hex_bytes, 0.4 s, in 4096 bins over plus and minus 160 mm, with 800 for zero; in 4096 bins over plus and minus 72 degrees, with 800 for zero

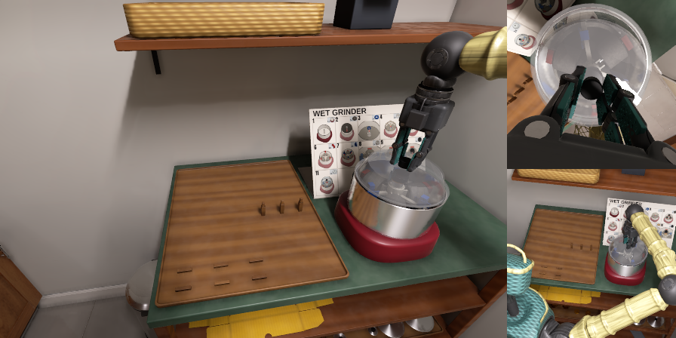R 376 322 520, 1 100 0, 63 0 -78, 28. Base. Head 8 34. Camera 568, 0 56 83, 100 0 0

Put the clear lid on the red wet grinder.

8007FC87C800800800FFF800800800800800
